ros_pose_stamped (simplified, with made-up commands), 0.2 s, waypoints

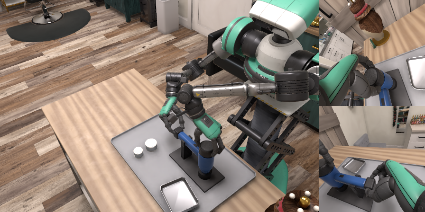R 542 -64 135, -1 69 -72, 100 0 -1, 18, tips 14 23 124, 15 68 125, 6 45 63, -10 43 56, -22 42 51. L 543 109 178, 0 0 -100, 26 -97 0, 52, tips 16 -13 124, 24 -79 126, 6 -81 125, -10 -43 56, -22 -42 51. Base. Camera 1016 555 957, -40 -63 -66, -81 58 -6
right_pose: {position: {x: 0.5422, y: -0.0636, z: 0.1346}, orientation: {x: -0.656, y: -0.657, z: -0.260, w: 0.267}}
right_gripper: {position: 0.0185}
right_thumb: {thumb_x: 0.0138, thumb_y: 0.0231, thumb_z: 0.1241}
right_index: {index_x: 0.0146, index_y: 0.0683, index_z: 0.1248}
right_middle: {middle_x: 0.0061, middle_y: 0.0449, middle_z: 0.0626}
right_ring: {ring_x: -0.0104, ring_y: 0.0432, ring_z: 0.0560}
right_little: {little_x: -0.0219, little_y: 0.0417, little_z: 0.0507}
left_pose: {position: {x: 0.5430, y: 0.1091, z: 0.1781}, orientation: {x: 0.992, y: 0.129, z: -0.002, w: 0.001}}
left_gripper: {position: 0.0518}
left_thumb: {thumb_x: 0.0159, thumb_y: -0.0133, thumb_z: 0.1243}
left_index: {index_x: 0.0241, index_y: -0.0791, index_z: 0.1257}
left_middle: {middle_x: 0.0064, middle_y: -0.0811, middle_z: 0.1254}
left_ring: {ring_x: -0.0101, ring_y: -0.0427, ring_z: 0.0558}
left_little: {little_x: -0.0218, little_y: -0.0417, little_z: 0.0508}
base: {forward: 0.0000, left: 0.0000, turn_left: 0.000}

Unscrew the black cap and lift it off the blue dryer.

right_pose: {position: {x: 0.5419, y: -0.0639, z: 0.1344}, orientation: {x: -0.655, y: -0.657, z: -0.260, w: 0.267}}
right_gripper: {position: 0.0037}
right_thumb: {thumb_x: 0.0139, thumb_y: 0.0421, thumb_z: 0.1191}
right_index: {index_x: 0.0172, index_y: 0.0513, index_z: 0.1199}
right_middle: {middle_x: 0.0061, middle_y: 0.0447, middle_z: 0.0632}
right_ring: {ring_x: -0.0107, ring_y: 0.0434, ring_z: 0.0559}
right_little: {little_x: -0.0214, little_y: 0.0413, little_z: 0.0513}
left_pose: {position: {x: 0.5423, y: 0.1088, z: 0.1807}, orientation: {x: 0.991, y: 0.130, z: -0.002, w: 0.002}}
left_gripper: {position: 0.0370}
left_thumb: {thumb_x: 0.0164, thumb_y: -0.0349, thumb_z: 0.1205}
left_index: {index_x: 0.0229, index_y: -0.0692, index_z: 0.1246}
left_middle: {middle_x: 0.0063, middle_y: -0.0700, middle_z: 0.1232}
left_ring: {ring_x: -0.0103, ring_y: -0.0429, ring_z: 0.0555}
left_little: {little_x: -0.0214, little_y: -0.0415, little_z: 0.0513}
base: {forward: -0.0002, left: -0.0002, turn_left: 0.000}
